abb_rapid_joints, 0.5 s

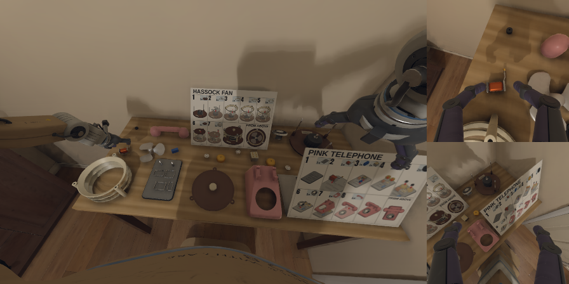R joints 155 18 -114 138 -77 28 -31, 323 -270 1220, 37 -37 -85, -71 -71 0, 126, tips 0 -74 146, 0 74 147. L joints 81 50 -123 66 -27 -11 -140, 529 516 871, 48 17 -86, 33 -95 0, 49, tips 0 36 146, 0 -29 146. Torso joints 596. Base. Camera 94 9 1461, 64 6 -77, 9 -100 0
T_ROB_R: MoveAbsJ [154.9,17.6,-113.7,137.7,-76.8,27.8,-30.6], vmax, fine, tool0;
T_ROB_R: g_MoveTo 126.1;
T_ROB_R: Set_thumb [0.0,-74.4,146.1];
T_ROB_R: Set_index [0.0,73.8,146.7];
T_ROB_L: MoveAbsJ [80.6,49.7,-122.6,66.1,-27.0,-11.5,-139.9], vmax, fine, tool0;
T_ROB_L: g_MoveTo 49.2;
T_ROB_L: Set_thumb [0.0,36.5,145.9];
T_ROB_L: Set_index [0.0,-29.3,145.6];
Set_torso [596.0];
Set_base [0.0,0.0,0.0];

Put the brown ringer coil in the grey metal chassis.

T_ROB_R: MoveAbsJ [154.9,17.6,-113.7,137.6,-76.8,27.8,-30.6], vmax, fine, tool0;
T_ROB_R: Set_index [0.0,73.6,146.8];
T_ROB_L: MoveAbsJ [78.1,48.1,-122.2,63.1,-25.7,-11.1,-138.9], vmax, fine, tool0;
T_ROB_L: g_MoveTo 56.4;
T_ROB_L: Set_thumb [0.0,37.0,146.4];
T_ROB_L: Set_index [0.0,-36.2,146.9];
Set_base [0.1,0.0,0.0];
